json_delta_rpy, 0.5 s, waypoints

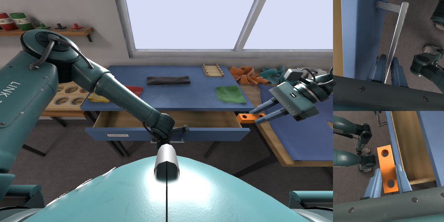R 353 -320 902, 1 57 -82, 100 0 1, 27. L 338 12 721, 19 0 -98, -98 0 -19, 12. Base. Head 0 49. Camera 108 0 1212, 66 0 -75, 0 -100 0

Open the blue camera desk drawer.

{"right": {"position": {"x": 0.1, "y": 0.1, "z": 0.8}, "rotation": {"roll": 0.0, "pitch": -0.1, "yaw": 0.0}, "grip": 0.01}, "left": {"position": {"x": -71.9, "y": 1.1, "z": -0.3}, "rotation": {"roll": 0.4, "pitch": 8.9, "yaw": -0.4}, "grip": 0.00}}
